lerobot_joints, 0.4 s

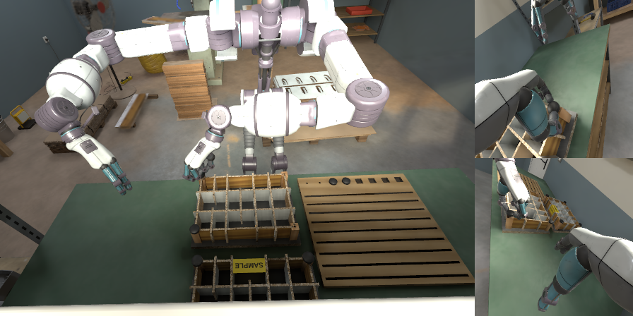R joints 98 86 -82 92 117 -60 -51, 623 -576 187, 0 0 -100, 66 75 0, 119, tips 21 -14 152, 30 130 154, 6 130 155. L joints 101 8 -96 105 46 -65 62, 561 -295 103, 0 0 -100, -70 71 0, 12, tips 24 -36 133, 26 -81 135, 9 -56 78. Torso joints 497. Base. Camera 1139 -123 772, -70 -4 -71, 1 100 -6
{"right_j1.pos": 98.2, "right_j2.pos": 86.0, "right_j3.pos": -82.0, "right_j4.pos": 92.1, "right_j5.pos": 116.8, "right_j6.pos": -59.7, "right_j7.pos": -51.3, "right_grip.pos": 100, "right_thumb_x.pos": 21.3, "right_thumb_y.pos": -13.6, "right_thumb_z.pos": 151.9, "right_index_x.pos": 29.9, "right_index_y.pos": 129.6, "right_index_z.pos": 153.6, "right_middle_x.pos": 5.8, "right_middle_y.pos": 130.3, "right_middle_z.pos": 154.5, "left_j1.pos": 100.6, "left_j2.pos": 8.1, "left_j3.pos": -96.1, "left_j4.pos": 105.3, "left_j5.pos": 46.3, "left_j6.pos": -64.6, "left_j7.pos": 61.5, "left_grip.pos": 10, "left_thumb_x.pos": 24.3, "left_thumb_y.pos": -35.9, "left_thumb_z.pos": 133.0, "left_index_x.pos": 25.9, "left_index_y.pos": -81.2, "left_index_z.pos": 135.2, "left_middle_x.pos": 9.1, "left_middle_y.pos": -55.8, "left_middle_z.pos": 77.7, "t1.pos": 496.8, "forward.pos": 0.0, "left.pos": 0.0, "turn_left.pos": 0.0}

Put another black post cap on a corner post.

{"right_j1.pos": 98.2, "right_j2.pos": 86.0, "right_j3.pos": -82.0, "right_j4.pos": 92.1, "right_j5.pos": 116.8, "right_j6.pos": -59.7, "right_j7.pos": -51.3, "right_grip.pos": 100, "right_thumb_x.pos": 21.2, "right_thumb_y.pos": -13.5, "right_thumb_z.pos": 151.9, "right_index_x.pos": 30.0, "right_index_y.pos": 129.5, "right_index_z.pos": 153.6, "right_middle_x.pos": 5.7, "right_middle_y.pos": 130.2, "right_middle_z.pos": 154.5, "left_j1.pos": 100.2, "left_j2.pos": 8.0, "left_j3.pos": -96.3, "left_j4.pos": 105.1, "left_j5.pos": 45.8, "left_j6.pos": -64.5, "left_j7.pos": 61.6, "left_grip.pos": 0, "left_thumb_x.pos": 25.1, "left_thumb_y.pos": -43.1, "left_thumb_z.pos": 130.1, "left_index_x.pos": 26.8, "left_index_y.pos": -75.0, "left_index_z.pos": 133.0, "left_middle_x.pos": 9.1, "left_middle_y.pos": -55.8, "left_middle_z.pos": 77.5, "t1.pos": 496.8, "forward.pos": 0.1, "left.pos": -0.1, "turn_left.pos": 0.0}
